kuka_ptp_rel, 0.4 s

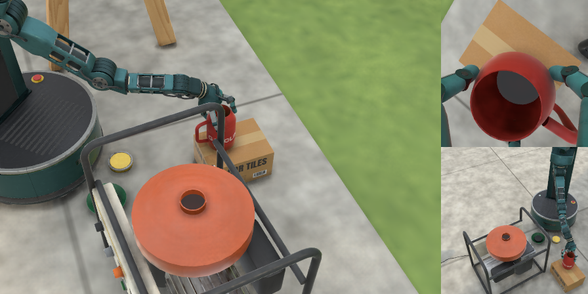R joints -21 44 46 32 -38 129, 686 266 269, 33 11 -94, -56 -77 -29, 105, tips 0 -60 152, 51 29 152, -55 32 152. Torso joints 88. Camera 1221 -1034 1736, -25 61 -76, 92 39 1

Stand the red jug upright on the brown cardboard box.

PTP_REL {A1 0.00, A2 -0.26, A3 1.99, A4 -1.12, A5 -1.49, A6 1.43}
GRIP(117.2)
SET_thumb({thumb_x 0.0, thumb_y -9.4, thumb_z 0.0})
SET_index({index_x 9.5, index_y 6.5, index_z 0.0})
SET_middle({middle_x -7.3, middle_y 5.3, middle_z -0.1})
